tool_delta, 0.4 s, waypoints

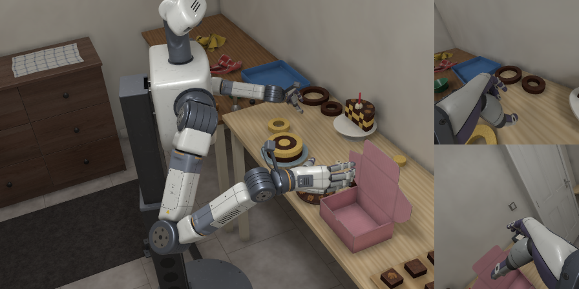R 239 858 1060, 61 28 75, 79 -20 -57, 96, tips 15 -12 123, 21 106 124, 4 106 125, -13 107 122, -28 104 102. L 275 1179 1886, 56 83 8, -13 17 -98, 39, tips 15 -9 124, 15 -84 125, 6 -44 74, -10 -40 66, -21 -39 60. Base. Camera 1271, -5 59 81, 100 9 0

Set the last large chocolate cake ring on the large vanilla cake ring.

R500500500 L506359574508499505501t501501500i500500500m500500500r500500500l500500500 B500500500
